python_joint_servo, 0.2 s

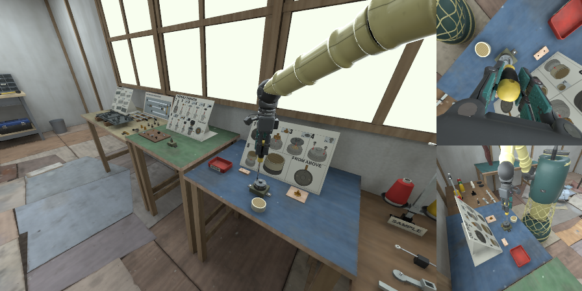R joints 151 11 20 94 -21 -62 117, 762 -151 224, 0 0 -100, 100 -8 0, 31. Torso joints 494. Base. Camera 141 4 552, 89 4 -46, 5 -100 0
arm.servo_j([2.628, 0.195, 0.343, 1.647, -0.372, -1.081, 2.050])
arm.gripper.move(0.031)
torso.move(0.494)
base.move(0.000, 0.000, 0.000)

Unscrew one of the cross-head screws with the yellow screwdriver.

arm.servo_j([2.609, 0.224, 0.375, 1.650, -0.419, -1.085, 1.911])
arm.gripper.move(0.022)
